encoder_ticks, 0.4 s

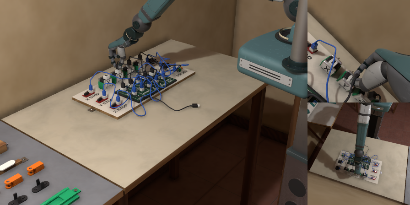R joints -14 73 65 3 0, 752 190 89, 3 1 -100, 97 24 3, 2, tips 17 34 124, 16 59 125, 7 45 64. Torso joints 836. Base. Camera -654 1175 867, 67 -56 -49, -65 -76 -1
1888,2880,2789,2085,2048,2,17,34,124,16,59,125,7,45,64,836,0,0,2048

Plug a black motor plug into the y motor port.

1889,2900,2770,2090,2047,0,21,75,102,24,22,102,7,45,63,836,0,0,2048
